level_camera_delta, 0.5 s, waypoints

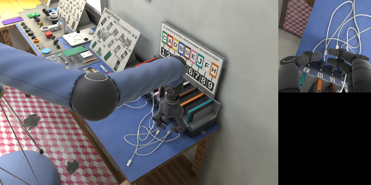R 152 934 816, 1 100 4, -85 -1 52, 16, tips 0 -20 159, 15 18 160, -15 18 160. Base. Camera 1001, 1 66 75, 100 -1 0

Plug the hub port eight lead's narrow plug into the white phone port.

R522528496505497511493t500504499i500496499m500497499 B500500500
